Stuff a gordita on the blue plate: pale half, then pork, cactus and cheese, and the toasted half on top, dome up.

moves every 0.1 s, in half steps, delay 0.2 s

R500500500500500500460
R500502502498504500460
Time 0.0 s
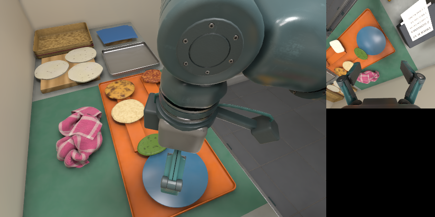C545 R509573294493599510481508402096e537522288

R499504506496510502460
R497506514494520503500
R496510522490530505460
R493514533487544507460
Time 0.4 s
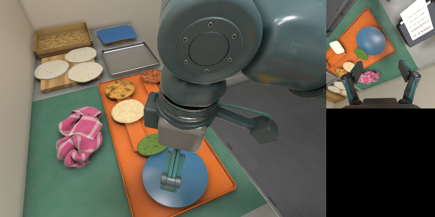C545 R509573295493599508476506403076e537522290

R492518541483556510468
R491522549477568510500
R489524555475578511500
R488526560471584509500
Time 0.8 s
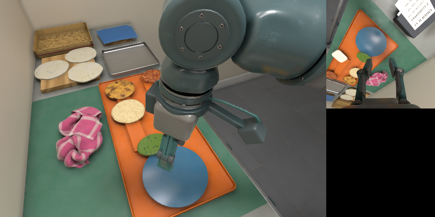C545 R508576301490599502449496414032e538525298

R488528562471586509500
R488528562469588507500
R488528562469588507500
R488526562466586505500
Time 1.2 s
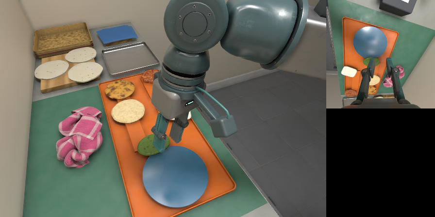C545 R506581311483598491416481450030e539529311

R488526562466586503500
R488526562464586502500
R488526562464586500500
R490526561462584498500
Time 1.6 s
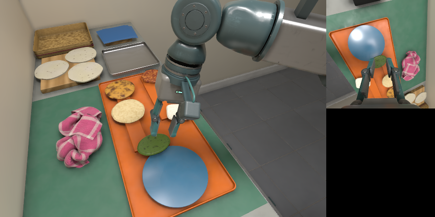C545 R503586323473595482404474507030e542534324

R488526562460584498500
R488526562460584498500
R488526560457582496500
R488526560457582496500
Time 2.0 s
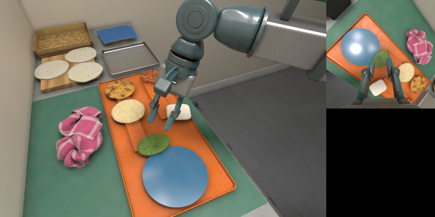C545 R501590333464590476419482556030e544540335

R488526562455580494500
R488526562453580495500
R488526562451580493500
R490526561449578493500
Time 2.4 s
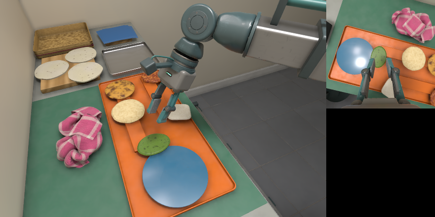C545 R499594343454584472452504588030e547546346

R490526559449576493500
R488524562447576493500
R488526560445576491500
R488526562445574491500
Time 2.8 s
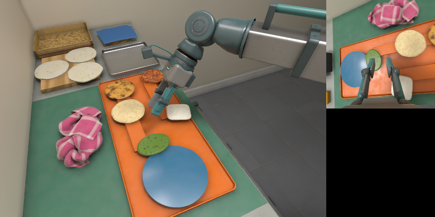C545 R498598351446578470489529595030e550553355

R488526562443572492500
R488526562441572492500
R488524562441570494500
R490524557443566494500
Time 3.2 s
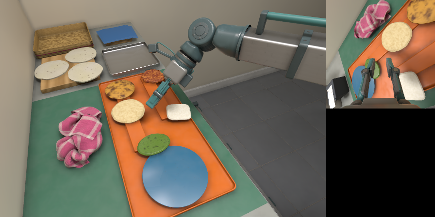C545 R496602361437571470528557577030e552560364

R491522553445560493500
R493520547451552495500
R492516539459544496500
R495512531470534497500
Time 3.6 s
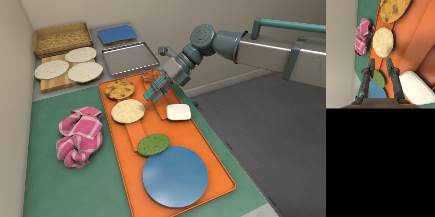C545 R494606371428564472553576537030e554567371

R496508521480524498500
R499506512488514499500
hold
hold
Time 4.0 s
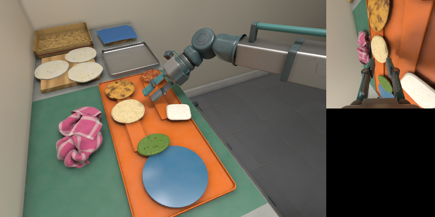C545 R493608375425562475558579521030e555569373

hold
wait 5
R490510497
R481520494
R473532491
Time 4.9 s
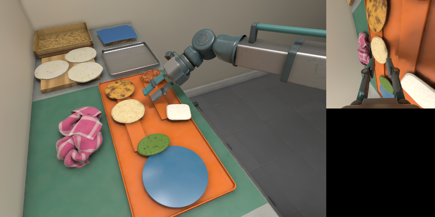C545 R493609375425561475558579520030e555570373

R471536491
R477536492
R483532496
R492528497
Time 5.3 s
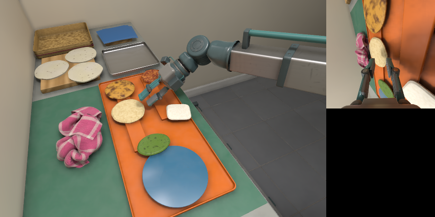C545 R488614373425561475558579520030e551575373

R496522498500500498500
R494516499
R492508497
R489504495
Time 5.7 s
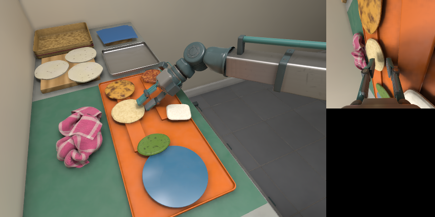C545 R487618373425562475558579520029e549578372

R487504495
R485502495
R485502495500500502497
R488496497499500506500
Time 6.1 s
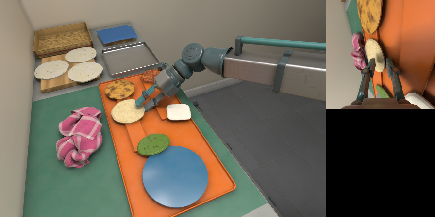C545 R485618372426562475559578520029e548578372

R490492497495500513500
R492484497494500519500
R490480497492500525500
R490484497491500527500
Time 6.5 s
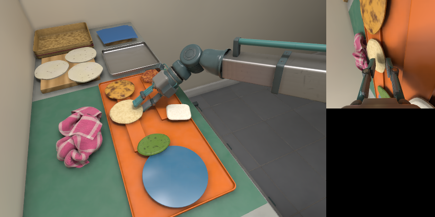C545 R484617372422557474554582518027e548579372

R490490497489500529500
R485496495491500527500
R483500494492502525500
R481502494494502521500
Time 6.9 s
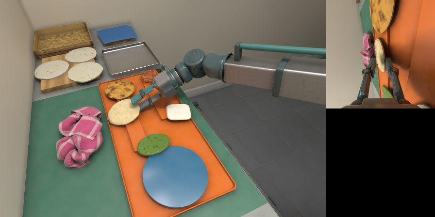C545 R482615371415543471541590514027e550585373

R483502494496502517500
R487502495
R494500497498500504500
hold
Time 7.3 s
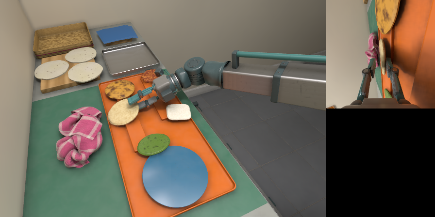C545 R479615370410533471532594511027e549590372

hold
R500500500500500500482
hold
hold
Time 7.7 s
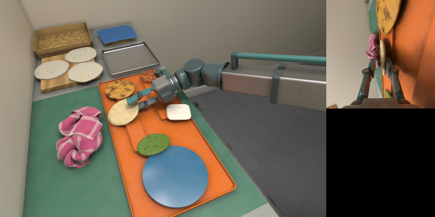C545 R479615370410533471531594510027e549590372

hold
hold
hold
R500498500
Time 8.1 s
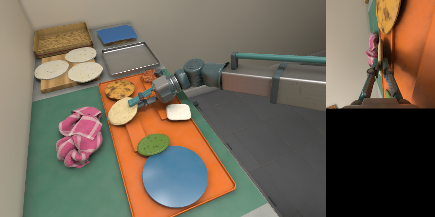C545 R479615370410533471531594511010e549590372

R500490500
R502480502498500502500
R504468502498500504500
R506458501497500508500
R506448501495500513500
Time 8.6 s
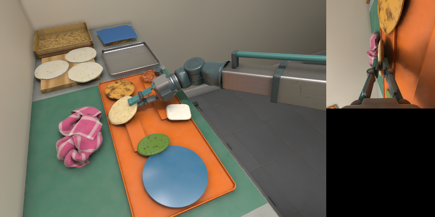C545 R479612370410532471531595510009e550588372

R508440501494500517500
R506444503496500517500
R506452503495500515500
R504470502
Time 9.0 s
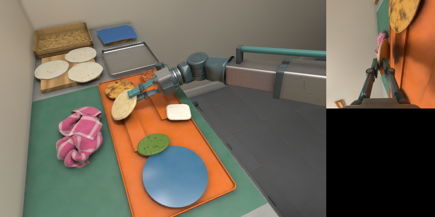C545 R480603370408525470523597508010e552584373

hold
hold
hold
hold
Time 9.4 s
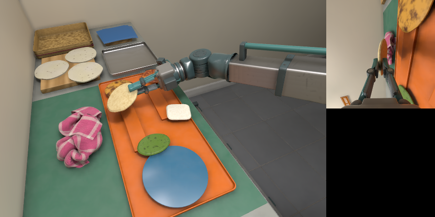C545 R481600370407521469520598506010e553583373

hold
R510502483500496500500
R524504463500492500500
R544506433500488500500
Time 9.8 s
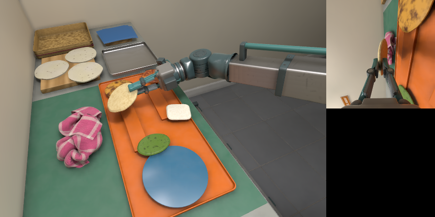C545 R481600369407521469520598506010e553583373

R559508412500484500500
R570508396500482500500
R573508390500478500500
R575508388502478498500
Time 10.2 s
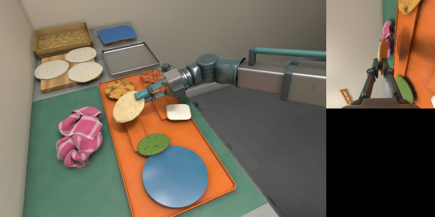C545 R490601357410521462519598508010e560583364

R575510386502478498500
R577510386500478498500
R575510388500478500500
R575510388500478500500
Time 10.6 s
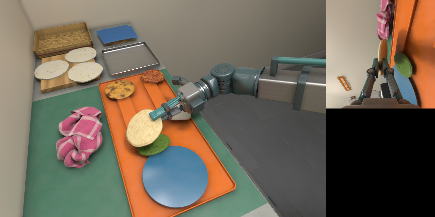C545 R504603336416522450519598511010e570584353

R572512394502478498500
R558520414504482496500
R542532439505488491500
R527542471
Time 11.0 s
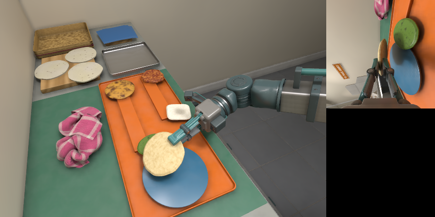C545 R515605320422524442519597514010e578584341

R519546494503496494500
R515542505
R511536507
R507524505
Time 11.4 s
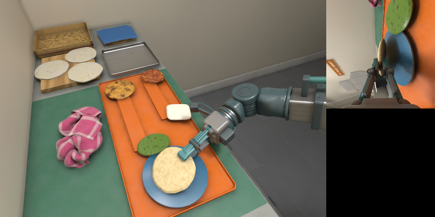C545 R518613318424527440522596517009e580588339

R502512504500500500517
hold
hold
hold
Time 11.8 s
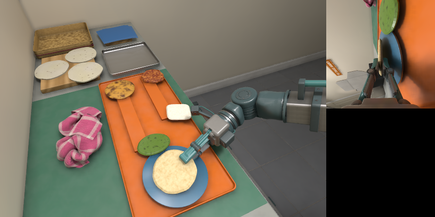C545 R518615319425527440521596517015e581590340

hold
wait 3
R502500500505500493500
R502500500511500487500
R502500500516500478500
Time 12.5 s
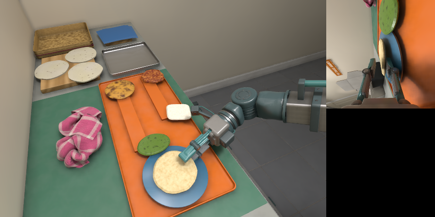C545 R518615319425527440522596517026e581590340

R502498500521500474500
R502498502523500472500
R502498504523500474500
R509500509516502480500
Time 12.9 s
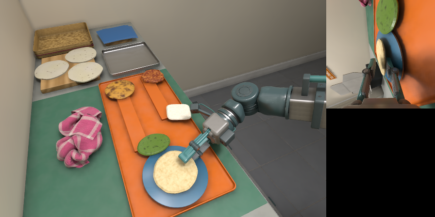C545 R519615319429541443533591526026e579582338

R518500516509500487500
R528500523
R533498527502500498500
R537494528
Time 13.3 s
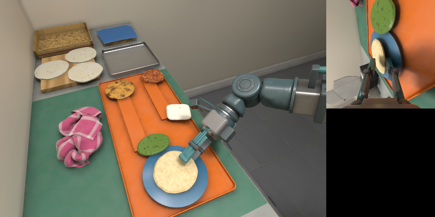C545 R521615320434554448542584533027e579578338

R537484532
R530466537504498500500
R519452546508496499540
R497456571520490498540
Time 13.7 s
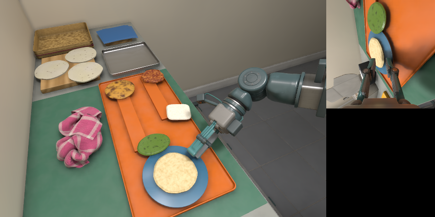C545 R526613325434554448543584534027e584575342

R475470595530484499540
R460482617538480498540
R452490623542480498540
R452494625544480498537
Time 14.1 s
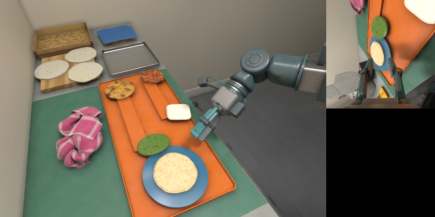C545 R526607337438561451541579546052e579567352

R452498625544480498500
R453500627544478498500
R451500628544478498500
R451502628544478498500
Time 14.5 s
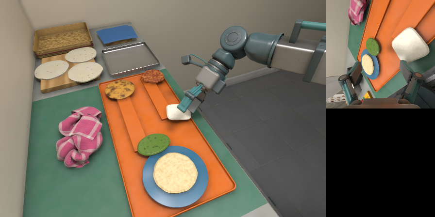C545 R518606358444573460535564568096e568562366

R451504628544480498500
R453506627544480498500
R453508627544480498500
R453508627544478498500
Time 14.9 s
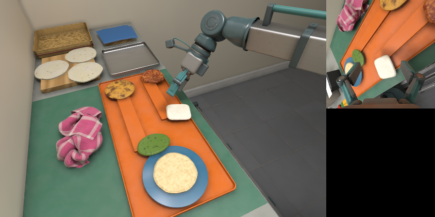C545 R510606379449582473526545586096e556558380

R453510627544478498500
R452512623542480498500
R455514615540482498500
R463512594532484499500
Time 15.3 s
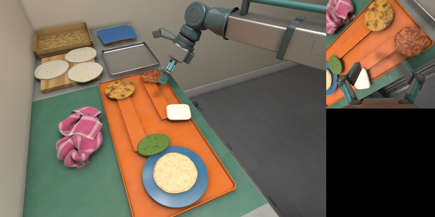C545 R501608403453588489513519597096e546557392

R473510571524488500500
R484506542516494498500
R492502521508498499500
hold
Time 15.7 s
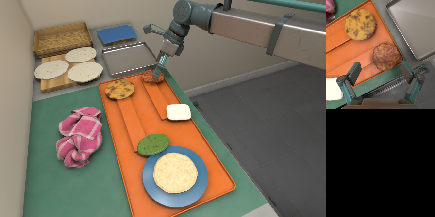C545 R496609415454589499506504600096e540558399

hold
hold
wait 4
R490516499500502500500
R482530500500506500500
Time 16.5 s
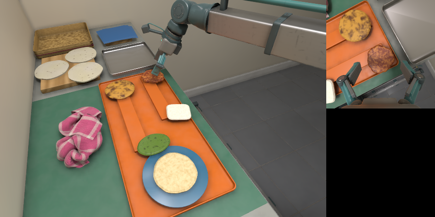C545 R495610417454589501505502600096e540558400

R474544501500508500500
R474546501500508500500
R480544500
R488536501
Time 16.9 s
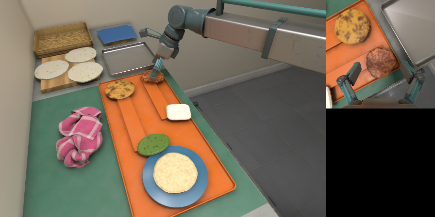C545 R492615417454589502509502600096e537563399

R494522501
R498512500
hold
hold
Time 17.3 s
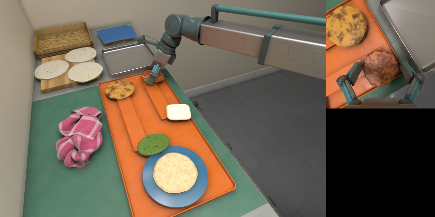C545 R490620417454589503510502599096e535567399

R500500500500502500480
hold
hold
hold
hold
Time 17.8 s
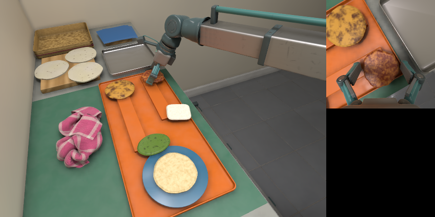C545 R490620417454589503511502599087e535567399

hold
hold
R498500502
R498490502
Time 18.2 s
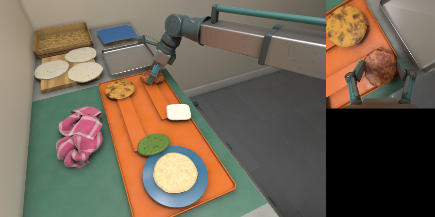C545 R490620417454589503511503599079e535567399

R498474502
R500460500
R500452500
R500458500
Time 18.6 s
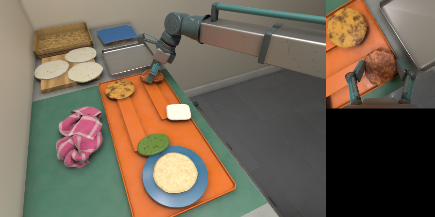C545 R490617417454589503511502599078e535564399

R500474500
hold
hold
hold
